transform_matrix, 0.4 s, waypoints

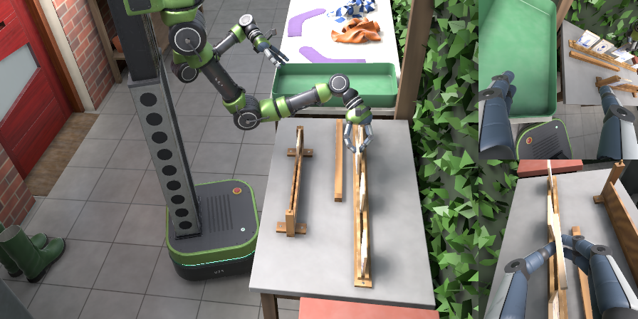R 593 -420 151, -21 -73 -65, -96 28 0, 2, tips 0 -9 144, 12 10 146, -12 10 146. L 429 142 192, 60 -51 -62, -33 -86 38, 126, tips 0 75 145, 12 -74 147, -12 -74 147. Base. Camera 168 -1556 1220, 1 74 -67, 99 -11 -11
right matrix: -0.183 -0.960 -0.213 0.593 -0.627 0.281 -0.727 -0.420 0.757 0.000 -0.653 0.151; gripper: 0.002; thumb: 0.000 -0.009 0.144; index: 0.012 0.010 0.146; middle: -0.012 0.010 0.146
left matrix: 0.726 -0.333 0.602 0.429 0.024 -0.862 -0.506 0.142 0.687 0.381 -0.618 0.192; gripper: 0.126; thumb: 0.000 0.075 0.145; index: 0.012 -0.074 0.147; middle: -0.012 -0.074 0.147
base: 0.000 0.000 0.000

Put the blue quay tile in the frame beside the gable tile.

right matrix: -0.190 -0.953 -0.238 0.503 -0.626 0.304 -0.718 -0.400 0.757 0.012 -0.654 0.212; gripper: 0.000; thumb: 0.000 0.009 0.134; index: 0.012 -0.003 0.140; middle: -0.012 -0.005 0.139
left matrix: 0.726 -0.333 0.602 0.429 0.025 -0.862 -0.506 0.143 0.687 0.382 -0.618 0.192
